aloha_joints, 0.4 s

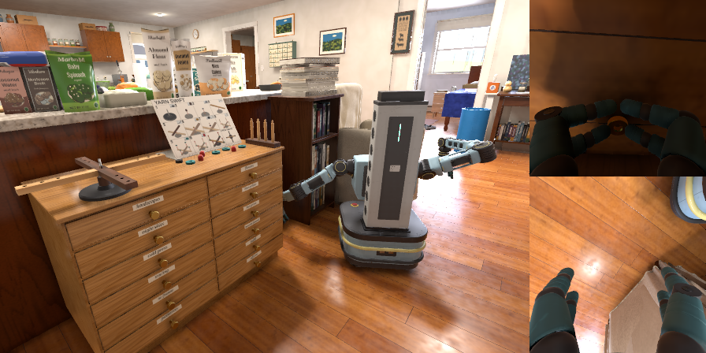R joints 34 119 -29 122 115 -85 -75, 322 -426 392, 0 0 -100, 0 100 0, 112, tips 19 -66 131, 19 66 131, -19 66 131, -19 -66 131. L joints -26 57 13 67 72 -62 -151, 275 612 14, 9 -4 -100, 50 86 1, 3, tips 19 10 107, 19 -9 106, -19 -16 109, -19 16 110. Torso joints 26. Base. Camera -1543 416 1036, 93 15 -34, 15 -99 -3
[-0.453, 0.995, 0.225, 1.177, 1.259, -1.076, -2.639, 0.03, 0.019, 0.010, 0.107, 0.019, -0.009, 0.106, -0.019, -0.016, 0.109, -0.019, 0.016, 0.110, 0.599, 2.082, -0.507, 2.134, 2.005, -1.476, -1.301, 1.00, 0.019, -0.066, 0.131, 0.019, 0.066, 0.131, -0.019, 0.066, 0.131, -0.019, -0.066, 0.131, 0.026, 0.000, 0.000, 0.000]

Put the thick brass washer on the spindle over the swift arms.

[-0.458, 0.998, 0.228, 1.183, 1.259, -1.078, -2.634, 0.03, 0.019, 0.010, 0.107, 0.019, -0.009, 0.106, -0.019, -0.011, 0.106, -0.019, 0.009, 0.105, 0.602, 2.084, -0.508, 2.134, 2.007, -1.478, -1.303, 1.00, 0.019, -0.066, 0.131, 0.019, 0.066, 0.131, -0.019, 0.066, 0.131, -0.019, -0.066, 0.131, 0.027, 0.000, 0.000, 0.000]
